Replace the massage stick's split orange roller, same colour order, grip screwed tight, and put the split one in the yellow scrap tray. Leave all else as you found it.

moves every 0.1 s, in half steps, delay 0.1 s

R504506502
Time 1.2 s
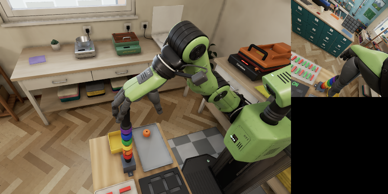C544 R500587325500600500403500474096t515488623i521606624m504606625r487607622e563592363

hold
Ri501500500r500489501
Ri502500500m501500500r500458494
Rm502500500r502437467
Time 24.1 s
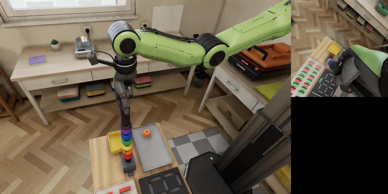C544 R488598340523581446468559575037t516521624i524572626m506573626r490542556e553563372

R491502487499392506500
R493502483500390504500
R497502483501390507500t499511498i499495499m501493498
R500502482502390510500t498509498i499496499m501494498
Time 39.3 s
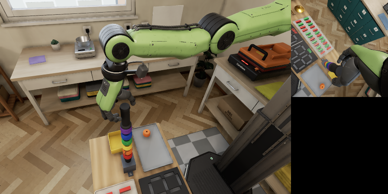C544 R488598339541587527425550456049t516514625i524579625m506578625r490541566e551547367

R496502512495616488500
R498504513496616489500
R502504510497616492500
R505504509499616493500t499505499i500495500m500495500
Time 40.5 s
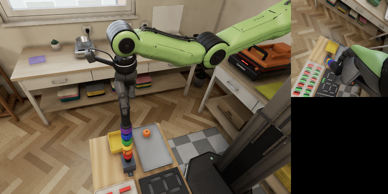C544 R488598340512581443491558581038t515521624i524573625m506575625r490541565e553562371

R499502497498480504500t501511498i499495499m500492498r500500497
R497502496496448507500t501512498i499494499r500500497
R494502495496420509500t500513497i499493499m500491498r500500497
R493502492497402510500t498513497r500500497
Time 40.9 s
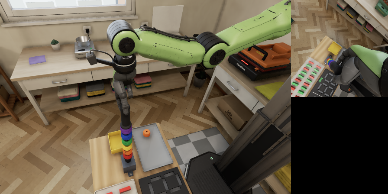C544 R488598340524581446469559575037t517522624i524572625m506574625r490541561e553562372

R493500488498394508500
R494500486500390504500i500495499r500501497
R498500486502390505500
R501500485502390510500
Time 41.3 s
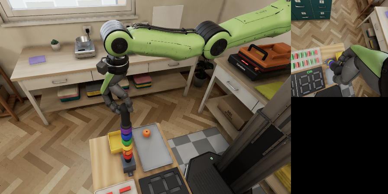C544 R487598340552582477423557529036t516522624i524571625m506574625r490541557e551554371

R503500486503390513500t497512497r500501499
R504502487505392513500
R504502487506392510500t498512498i499494499m500491498r500501499
R506504487510390507500
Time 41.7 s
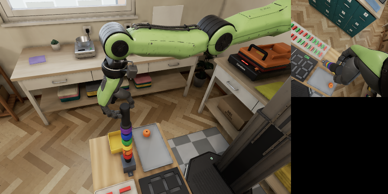C544 R488597339545587521421549464034t515523623i524571625m506573625r490542556e551549368

R507504490511390505500
R508506493513390502500
R509506495512390499500
R510506498513390495500t499514497i500497500
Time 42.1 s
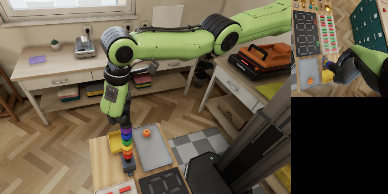C544 R488597338510584553469553421034t515522624i524569625m506572625r490543555e552547365

R509506500512392493500
R507504504512392490500
R506504505511390487500
R505504509508390488500t496515496m501495499
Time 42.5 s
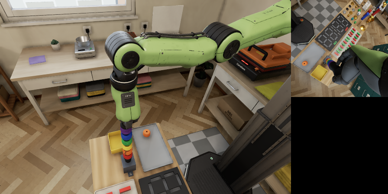C544 R489597338470581550536559428035t517520625i524569625m506571624r490543555e554551362

R502504510503390490500
R499502511502390492500
R496502512501398489500
R494502508503412486500
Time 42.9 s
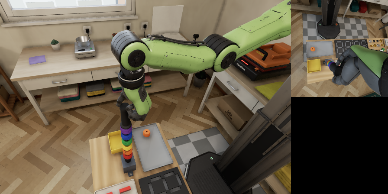C544 R489598339446583516580556479035t516519624i524568625m507570624r490543555e556560363

R494502504503438486500t498508499i500499500m500498500
R496502500502470492500t500499501i500499500m500499500
Rt500497501i500501500m500501500
Rt500497500m500502500
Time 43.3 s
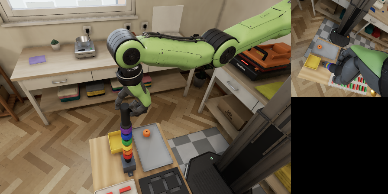C544 R489598339451587497586549511036t516519625i525569625m507570625r490543555e555556364

hold
R497502501i499500500
hold
hold
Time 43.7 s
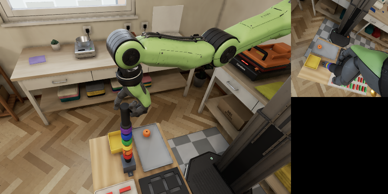C544 R489597339450587497586549511040t516517625i524571626m507572625r490543555e554556364

R500502496500526504500t500496500i500508500m500505500r500499503
R500502491500570513500t499497500i500509499r500498506
R501504489501602516500i499508499m500505500r500497506
R498504490501614512500t499500500i500502500r500499506
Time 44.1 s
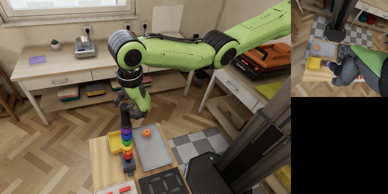C544 R488597339447584515582555482048t516514625i524578625m507577625r490541560e555557363

R496502489499614511500r500500505
R495500491497614510500
R495502493493616510500i500499500
R491502496490616511500
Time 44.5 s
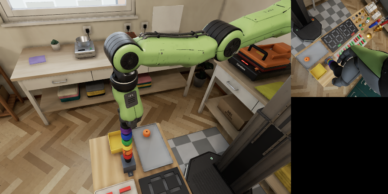C544 R488597339471581552536559428050t515514625i524579625m507579625r490540566e554549362

R490502497488614510500
R490500502488616507500
R491502505487616503500
R491502505487616498500
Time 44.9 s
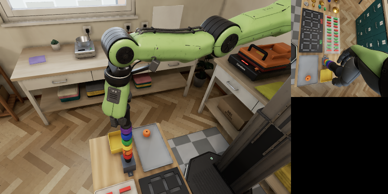C544 R488597339514585551464552423049t515514625i524579625m507579625r490540566e552548364

R490500506488614496500
R492502507490614493500
R494504508492616489500
R495502511495616488500
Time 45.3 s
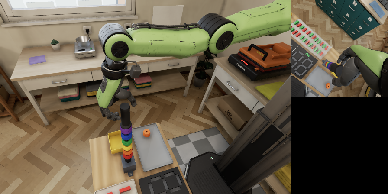C544 R488597339548586516418551472049t515514625i524579625m507579625r490540566e551547368

R498504513496616489500
R502504510497616492500
R505504509499616493500t500505500i500495500m499495500
R507502508499614493500
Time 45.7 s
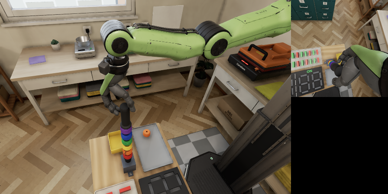C544 R487597339547582469428557541049t515515625i524579625m507579625r490540566e551554371

R510502507502612492500t500505500i500495500m500495500
R509504504504606488500t500505500i500495500m500501500
R506502501505578489500t500504500i500495500m500501500
R504502500503538495500t500501500i499500500m500498500
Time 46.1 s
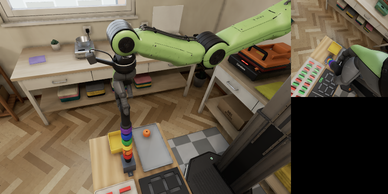C544 R488597340516581444482559579039t515520625i525573625m506576625r490540566e553562372

R503502499501510498500t501506498i499497499m500495499r500500499
Rt502508498i499496499m500495499r500500497
Rt502509498i499495499m500495499
R501502498499480502500t501510498i499495499m500495499r500500497
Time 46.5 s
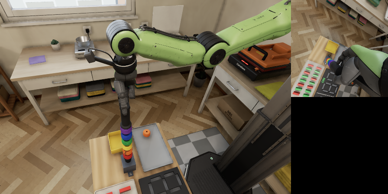C544 R488598340512581443491558581037t515521624i524573625m506575625r490541564e553561371

R497502496496448507500r500500497
R494502495495420511500t500510498i499494499
R493500492497400510500t499512498m500494498r500500497
R492500489499392506500t498513497
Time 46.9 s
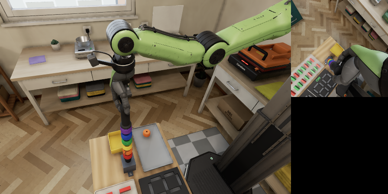C544 R488598340532581451455558567037t517521624i524572625m506574625r490541560e553561372

R494500486500390504500r500501497
R496500485501390507500
R500500487501388512500t498510498m501495499r500501498
R501500485503388513500t498507499i499496499r500501499
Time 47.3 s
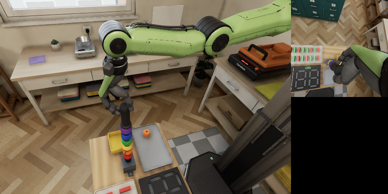C544 R488597339554583489417555513036t516523624i524572625m505574625r490542557e550550370

R503502486505390512500r500501499
R504502487508390511500m501496499r500501499
R507504490509390509500t498508499i499496500m500495499
R509504491511390505500t498509498
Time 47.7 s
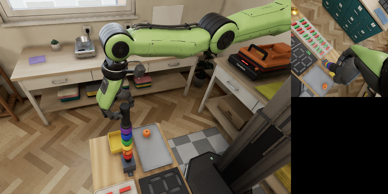C544 R488597339537587533430549448034t516522624i524571625m506573625r490543556e551547367

R509504491513390502500t498511498i499495499m500495499
R509504495513390497500t499513497
R510506498513390495500t499514497i500495499m500495499
R510506503513388491500t500512498i500496500
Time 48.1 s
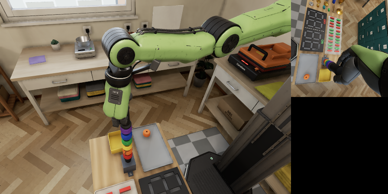C544 R488597338498583556488555417034t514523624i523570625m506573625r490543555e553548364

R510506507512390488500t500513497i500495499
R508506511508390488500m500494499
R502506514505390489500
R499506515503396490500i499495499
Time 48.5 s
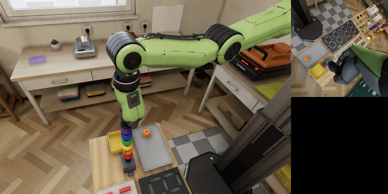C544 R489597337460581543554559440034t515523624i524570625m506573625r490543555e554552362

R497506514501410494500
R496502513500436496500
R494494508501470498500
R493486505
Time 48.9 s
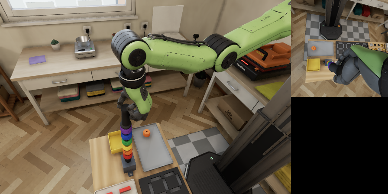C544 R490597338446583516580556480034t514524624i524570625m506573625r490543555e556559363

R494478504501500498500
R496482503t501510498i499494499m500492498
Rt502506499m500493498
hold
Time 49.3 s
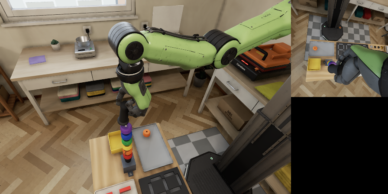C544 R489593339447583516581555481032t514525623i524570625m506573625r490543555e555556363

R500500500i499495499
Rm501495498
hold
R500502500500500500500
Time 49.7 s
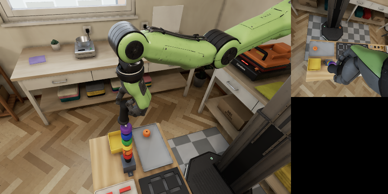C544 R489593339447583516581555481032t515524624i524570625m506572625r490543555e555556363

R499502502499504502500
R497498510499528506500
R497498521497554510500
R499502529496568512500
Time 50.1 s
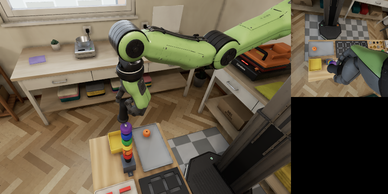C544 R488592340447582523576558469032t515524624i524570625m507572625r490543555e555557363

R504508533494574513500t501509499i499495499
R508514533495576511500t501511498i499494499m500494498
R514522534493576510500t501512497m500493498
R521530535494576508500i499493498
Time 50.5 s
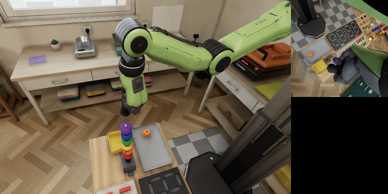C544 R490595349462579548538561430031t515525624i524570625m507572625r490543555e557568368

R525540535493576505500t501511498
R526546533494576504500
R524550532495576502500
R520552532496576498500
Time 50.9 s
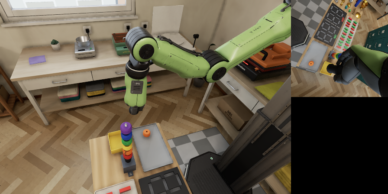C544 R496603356486581558497558418031t515525624i524569625m507572625r490543555e560577372

R514556529497576496500
R507558526497578496500
R502560523498578499500
R498562521498576499500
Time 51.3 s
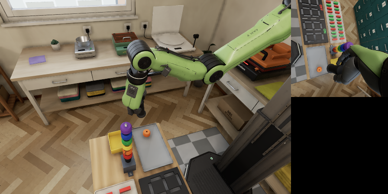C544 R500616362525582552449557435031t515525624i524569625m507572625r490543555e562584379

R497564521498576499500
R496568518498576504500
R500576518496576509500
R510582516496574513500
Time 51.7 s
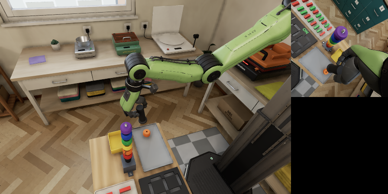C544 R500629365545583533424555466031t515525624i524569625m507572625r490543555e563587383

R521582517494570517500
R529570514491556518500t501509498i499495499m499494498
R531554509492538516500t501507499i499496500m499495499
R521530503496520509500t501509498i499495499
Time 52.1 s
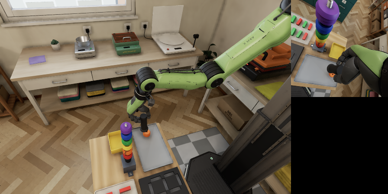C544 R505645368545589506410544503031t515525624i524570625m506572625r490543555e572598389

Rt501510498i499494499m500494498
Rt501512498i499493499m500493498
hold
Rt501513497i499492498m500492497
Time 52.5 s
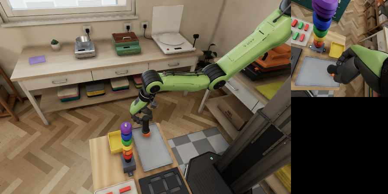C544 R507647368543590503410542507030t515525624i523570626m505571625r490543555e576602391

hold
hold
hold
hold
R500506500
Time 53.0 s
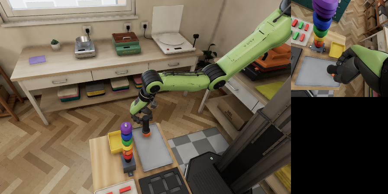C544 R507647368543590503410543507030t515525624i523569625m505571625r490543555e576602391

R500516500e500514500
R501532498e500530500
R501546498e500540500
R498554499e500542500
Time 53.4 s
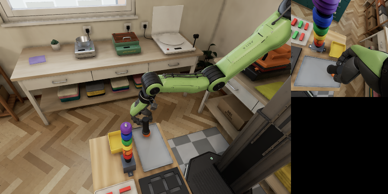C544 R507650368543590503410542507030t515525624i523569625m505571625r490543555e577606391

R500552500e500544500
R501548498e500544500
R501546498e500542500
R500544500e500540500
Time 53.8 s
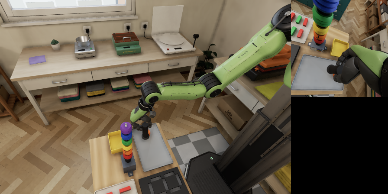C544 R507661368543590503410543507030t515525624i523569625m505571625r490543555e577615391

R500542500e500540500
R498540499e498540499
R498540499e498542499
R501532498e497542501
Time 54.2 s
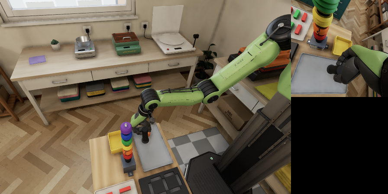C544 R507670368543590503410543507030t515525624i524569625m505571625r490543555e577624391

R501518498e498526499
hold
hold
hold
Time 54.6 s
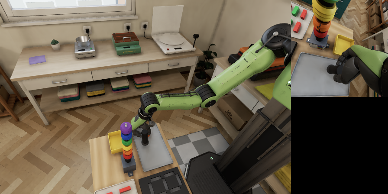C544 R507674368543590503410543507030t515525624i524569625m505571625r490543555e576630391

hold
R500512500500488504500t500512497i499492498m501492498
R501522498501478507500
R504526497502474510500
